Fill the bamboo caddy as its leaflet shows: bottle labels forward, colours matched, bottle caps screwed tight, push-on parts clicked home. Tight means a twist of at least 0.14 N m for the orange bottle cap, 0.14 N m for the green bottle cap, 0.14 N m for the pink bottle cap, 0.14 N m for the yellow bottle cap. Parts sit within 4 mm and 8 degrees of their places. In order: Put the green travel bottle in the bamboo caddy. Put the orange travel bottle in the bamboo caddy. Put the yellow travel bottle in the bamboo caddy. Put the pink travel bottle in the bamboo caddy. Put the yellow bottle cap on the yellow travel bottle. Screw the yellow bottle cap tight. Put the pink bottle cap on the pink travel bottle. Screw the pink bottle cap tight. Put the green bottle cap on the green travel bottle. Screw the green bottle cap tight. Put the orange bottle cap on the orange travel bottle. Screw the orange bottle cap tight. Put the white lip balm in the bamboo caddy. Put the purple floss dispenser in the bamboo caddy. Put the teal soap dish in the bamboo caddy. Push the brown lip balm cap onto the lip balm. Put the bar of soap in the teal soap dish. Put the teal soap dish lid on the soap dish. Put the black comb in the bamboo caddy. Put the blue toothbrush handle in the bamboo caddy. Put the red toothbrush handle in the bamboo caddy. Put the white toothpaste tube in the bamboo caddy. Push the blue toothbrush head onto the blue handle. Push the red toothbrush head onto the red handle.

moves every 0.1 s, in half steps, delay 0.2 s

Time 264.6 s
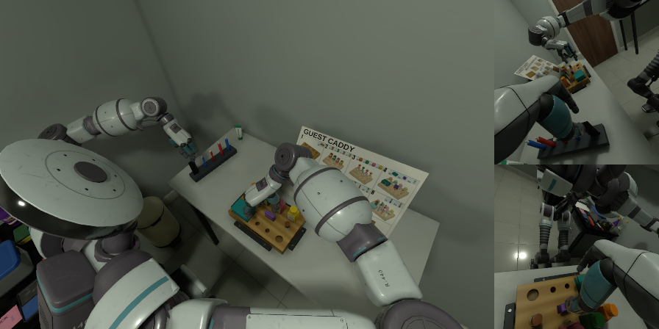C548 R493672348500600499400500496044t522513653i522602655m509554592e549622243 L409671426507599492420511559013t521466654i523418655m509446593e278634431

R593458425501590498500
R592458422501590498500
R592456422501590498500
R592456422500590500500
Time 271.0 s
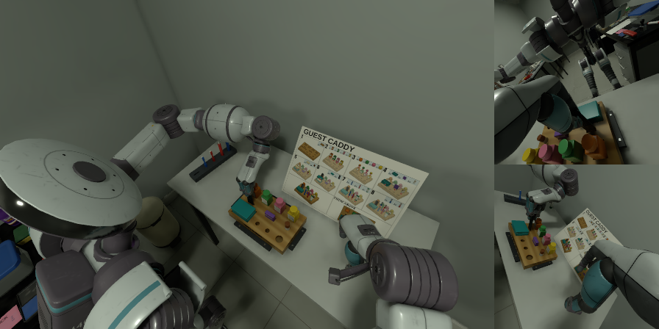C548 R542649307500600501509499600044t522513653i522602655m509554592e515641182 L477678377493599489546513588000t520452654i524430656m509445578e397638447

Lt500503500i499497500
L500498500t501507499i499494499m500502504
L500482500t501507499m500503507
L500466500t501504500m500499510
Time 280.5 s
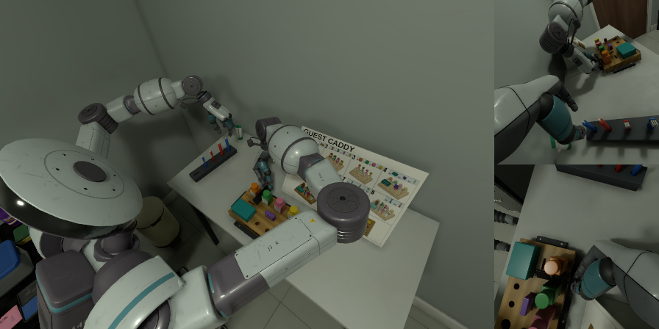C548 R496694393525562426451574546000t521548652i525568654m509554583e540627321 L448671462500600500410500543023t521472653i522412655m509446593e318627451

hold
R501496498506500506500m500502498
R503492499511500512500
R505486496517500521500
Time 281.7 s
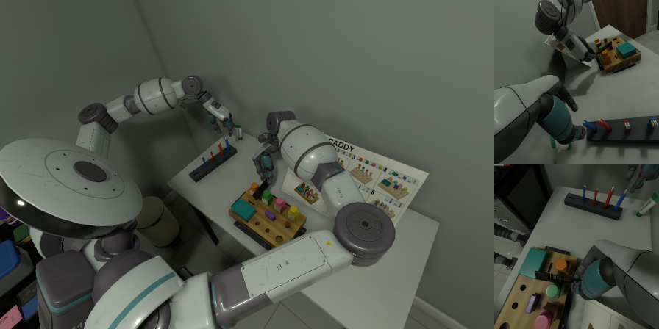C548 R495680392511580441437551558000t521548652i525568654m509556579e546626306 L448671462500600500410500543023t521472653i522412655m509446593e318627451

R486460478541462518500t503513496
R484468477544458517500
R484474477544458517500e515526433
R485478476546458518500
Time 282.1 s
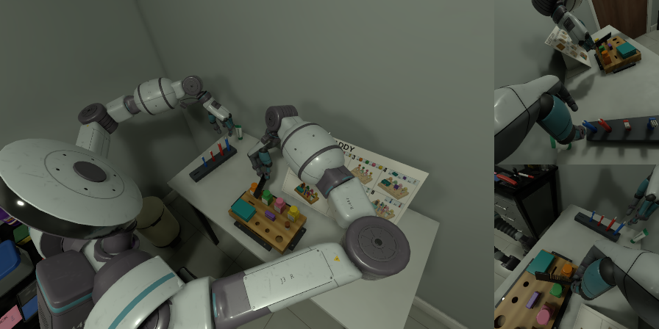C548 R492669389513593467419530551000t521548652i525568654m509556579e550628293 L448671462500600500410500543023t521472653i522412655m509446593e318627451

R486482474546458518500
R486486474546458518500
R485488476547456517500
R487492477546456518500e502544439
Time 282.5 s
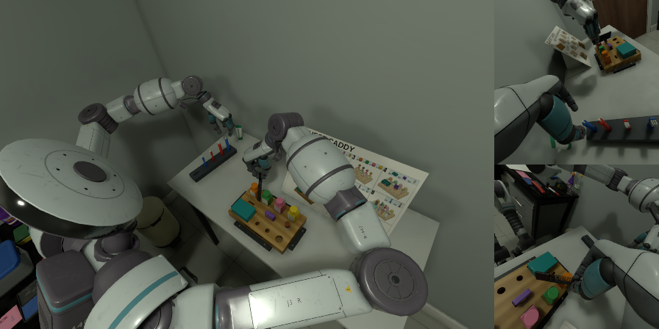C548 R488665386507600502405506529000t521548653i525568654m509556579e552635279 L448671462500600500410500543023t521472653i522412655m509446593e318628451

R487498477543458519500
R488500478543458519500
R489504481544458517500
R489504481545458515500
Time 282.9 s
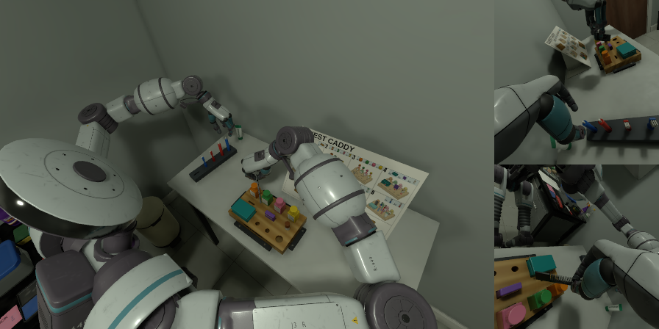C548 R485663383492595530400491502000t521548653i525568654m509556579e552642270 L448671462500600500410500543023t521472653i522412655m509446593e318627451

R489508481545458515500e493548464
R491510482545458515500e492546473
R491514484542460516500e491548482
R490516486542460516500e491550489
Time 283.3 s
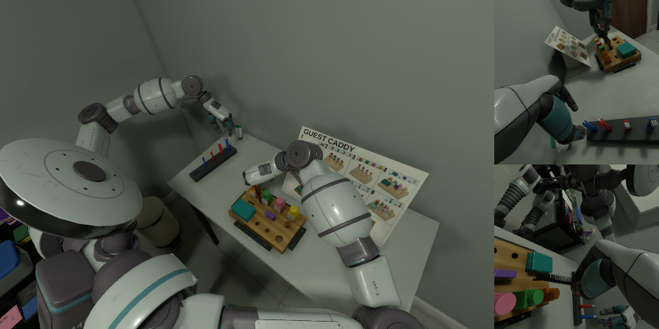C548 R481663379469580552406485468000t521548653i525568654m509556579e551653261 L448671462500600500410500543023t521472653i522412655m509446593e318627451

R490518486543462514500
R492522487542464513500
R494526491537466513500
R496524495529472510500
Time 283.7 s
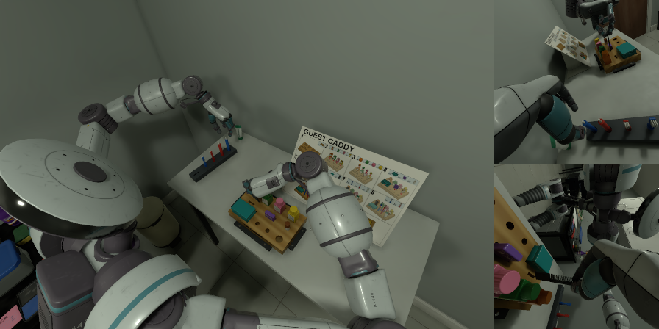C548 R479665376445557562421490440000t521548653i525568654m509556579e549663258 L448671462500600500410500543023t521472653i522412655m509446593e318628451

R499518497522482507500
R500508500511492502500t504514495e493524507
R498504499
hold
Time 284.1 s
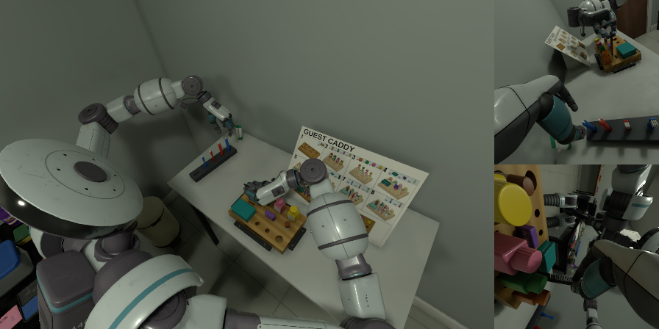C548 R477668375429537560435500424000t521548653i525568654m509556579e546673259 L448671462500600500410500543023t521472653i522412655m509446593e318627451

hold
R502502501498498503500
R502504501494496508500e493524514
R502508501489494512500e487540523
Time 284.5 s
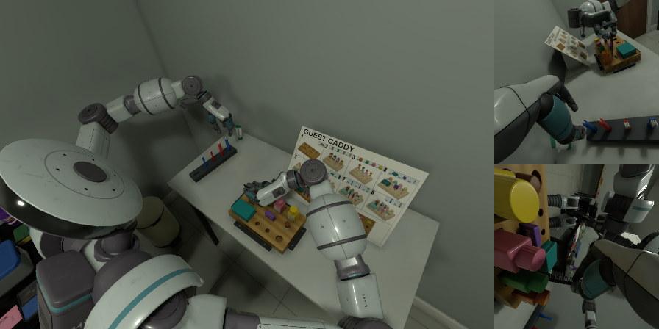C548 R477668375429537560436500424000t521548652i525568654m509556579e546674259 L448671462500600500410500543023t521472653i522412655m509446593e318627451

R501510503488492514500e488538526
R502510504489492512500
R501510503492494509500
R502510501494496506500
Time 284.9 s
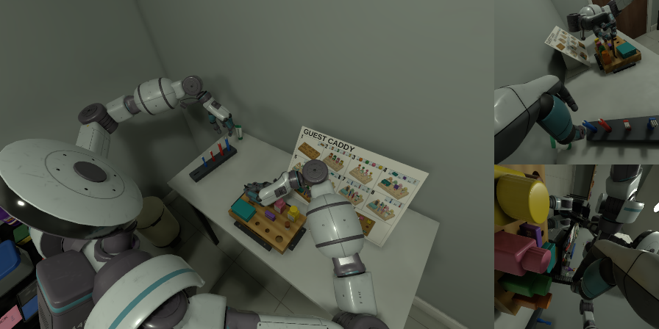C548 R477670375423535554440490421000t521548652i525568654m509556579e544681264 L448671462500600500410500543023t521472653i522412655m509446593e318628451

R500508500
hold
hold
hold
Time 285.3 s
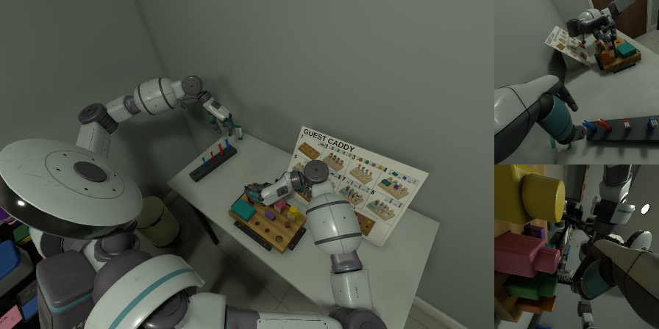C548 R477671375421534551442485420000t521548652i525568654m509556579e544682265 L448671462500600500410500543023t521472653i522412655m509446593e318627451

R500502500500502500500
R500502500502502501500e492516497
R500504500e489524502
R500506500e489524505
R500510500e493516500
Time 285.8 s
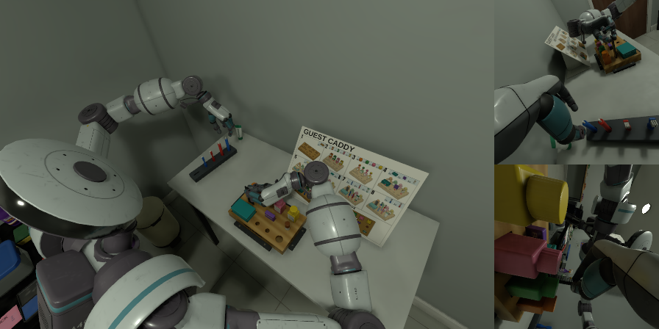C548 R477672375421533552441485420000t521548652i525568654m509556579e542684265 L448671462500600500410500543023t521472653i522412655m509446593e318627451

R500510500
R500512500
R500510500
R500506500
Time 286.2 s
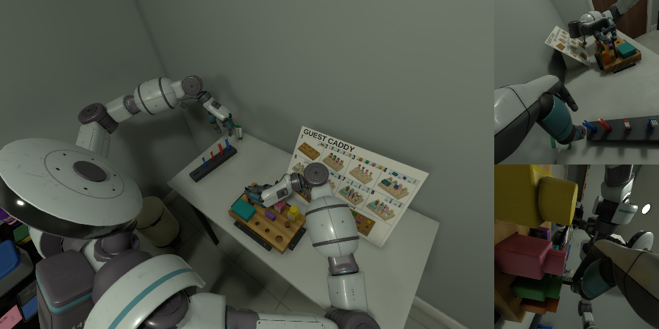C548 R477674375421533552441485420000t521548652i525568654m509556579e541687265 L448671462500600500410500543023t521472653i522412655m509446593e318627451

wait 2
R500500500
R500502500t503510497i501490497
R500508500t501503499i500497499
R500514500t500499500i500500499
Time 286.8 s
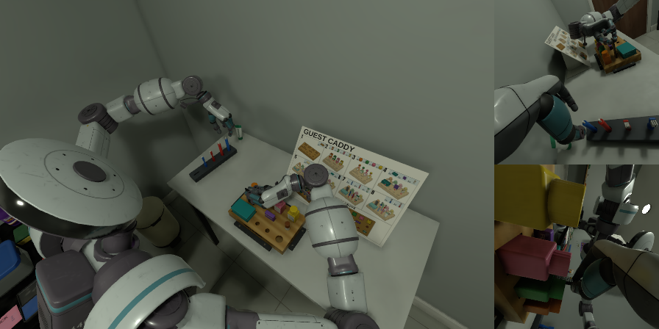C548 R477675375421533552441485420000t521548652i525568654m509556579e541687265 L448671462500600500410500543023t521472653i522412655m509446593e318627451

R500516500i500501500
R500516500
R500510500t500499500i500501500
Rt501497500i500502500
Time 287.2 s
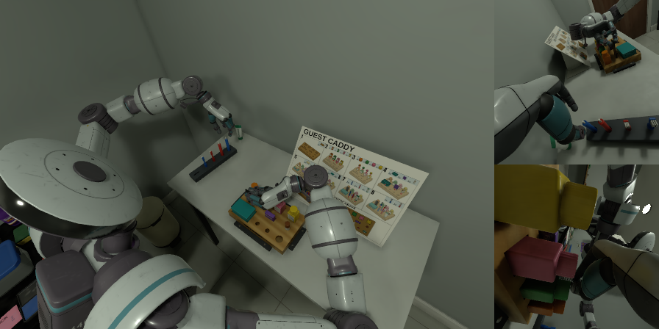C548 R477677375421533552441485420000t521547653i524569654m509556579e541688264 L448671462500600500410500543023t521472653i522412655m509446593e318627451

Rt500494500i499506500m500498503
Rm500499504
R500502500m500499509
R500500500m500500506
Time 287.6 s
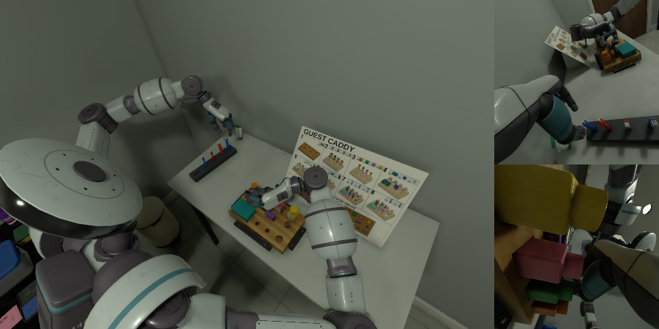C548 R477678375421533552441485420001t521542653i524574655m509555580e540689264 L448671462500600500410500543023t521472653i522412655m509446593e318627451

R504492498
R507482493m500500503
R513468487
R521456483498502499500m500500503e512472486
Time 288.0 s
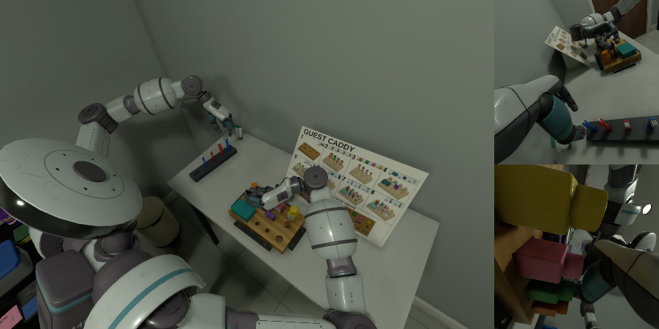C548 R478677375421533552441485420004t521541653i524576655m509554587e541688264 L448671462500600500410500543023t521472653i522412655m509446593e318627451

R529452474487504501500m500500503e517462475
R537454462473510504500e517456461
R551462445448520506500m500500502e514444428
R565464431428532507500e511426400
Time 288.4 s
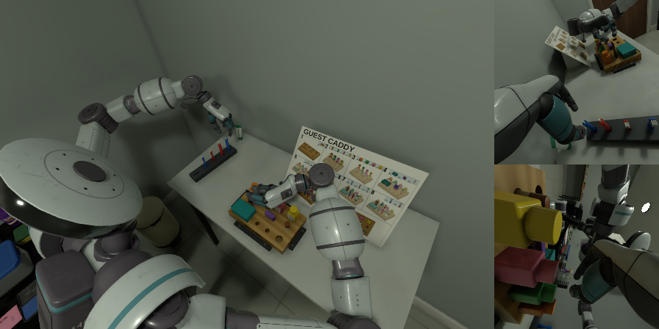C548 R483669370422536551440480423004t521541653i524576655m509554591e543681259 L448671462500600500410500543023t521472653i522412655m509446593e318628451

R572468421416544507500e504410375
R572472416415552506500e493404366
R574470417416558504500e480396360
R573472419420564502500e466394360
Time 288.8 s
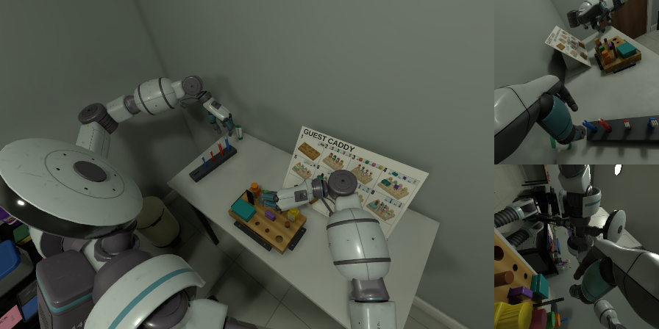C548 R496663356433559545426447460004t521541653i524576655m509554593e544664235 L448671462500600500410500543023t521472653i522412655m509446593e318627451

R571472418426568499500e452388363
R571472418431574495500
R571472418436578491500
R570472419440582486500
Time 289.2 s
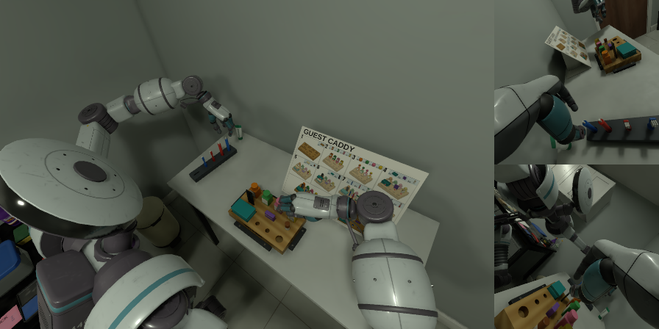C548 R512659339452581532423443529004t521541653i524576655m509554593e535642207 L448671462500600500410500543023t521472653i522412655m509446593e318627451

R570474419447584482500
R570472419452586478500
R569474421459588475500
R564476425466586472500
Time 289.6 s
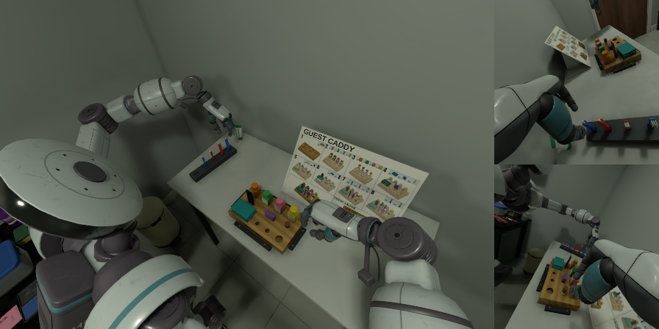C548 R527654322475595517454473585004t521541653i524576655m509554593e518622186 L448671462500600499410500543023t521472653i522412655m509446593e318627451

R550480442476568475500
R535486461484546480500
R519494482492524487500
R509500494
